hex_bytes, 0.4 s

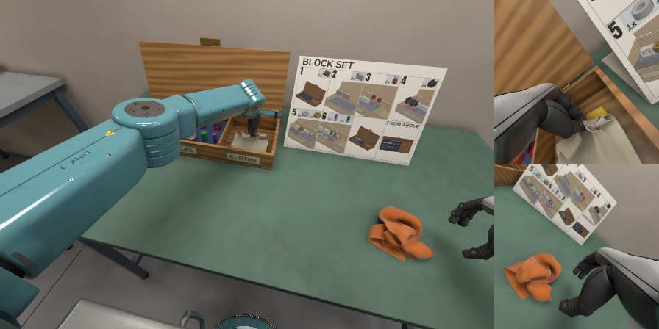R 429 378 153, 0 100 0, 38 0 93, 56, tips 15 11 124, 21 82 126, 4 82 125. L 25 455 579, 1 100 0, -4 0 -100, 0, tips 12 -38 124, 21 -49 125, 2 -49 125. Base. Head 12 48. Camera 492, 0 74 67, 100 0 0

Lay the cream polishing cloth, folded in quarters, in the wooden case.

8008008008008008006A4800800800800800800800800800800800800800800800D5E7C3A498F782262D89D7F16B084B800800800800800
